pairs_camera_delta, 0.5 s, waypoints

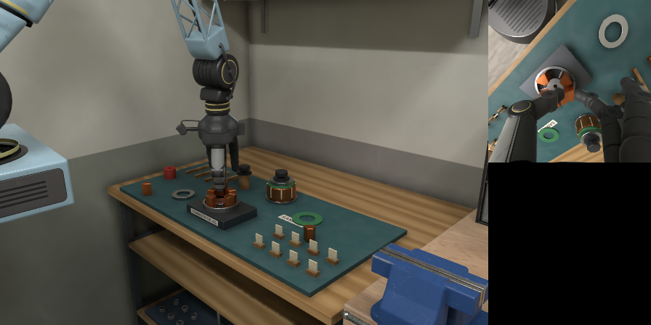R -59 44 1129, 2 93 36, 4 -36 93, 15, tips 0 -21 175, 30 99 175, 0 17 178, -30 99 175. Camera 497, -3 -95 -32

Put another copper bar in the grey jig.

position x=+0 y=+13 z=+4 rotation rx=+0.1 ry=+0.2 rz=-0.5 grip=-14 thumb thumb_x=+0 thumb_y=+8 thumb_z=-3 index index_x=+0 index_y=+0 index_z=+0 middle middle_x=+0 middle_y=-13 middle_z=-6 ring ring_x=+0 ring_y=+0 ring_z=+0
